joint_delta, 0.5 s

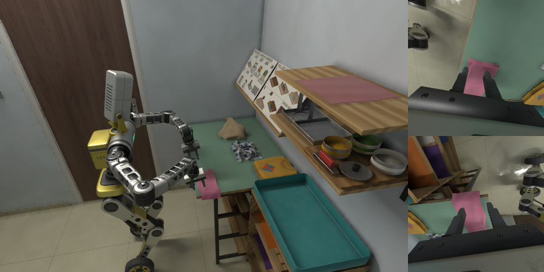R joints 95 64 -101 112 87 -68 -42, 446 -245 893, 20 17 -96, -98 0 -21, 49. L joints 77 23 -81 100 71 -86 -10, 456 22 884, 18 -14 -97, 98 10 17, 35. Torso joints 366. Base. Camera 359 -1208 1826, 12 84 -53, 99 -17 -5

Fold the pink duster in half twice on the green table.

L490408488363502476612485 B500500500
